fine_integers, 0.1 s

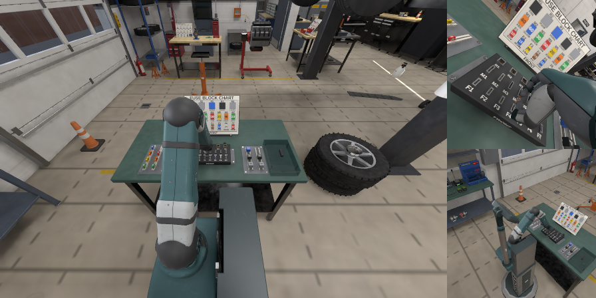R 40 -555 88, 0 0 -100, -6 -100 0, 6, tips 18 32 107, 18 61 108, 6 44 63. Base. Head -90 47. Camera -63 93 817, 0 -69 -73, -100 0 0
4039,-55469,8776,31399,-901,12,593,1763,3163,10660,1793,6092,10796,644,4420,6293,0,0,0,-15705,8142

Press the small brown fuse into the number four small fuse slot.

4193,-55466,8766,31398,-881,-6,0,1782,3611,10433,1855,5568,10557,644,4423,6282,-978,-1,18,-15695,8140
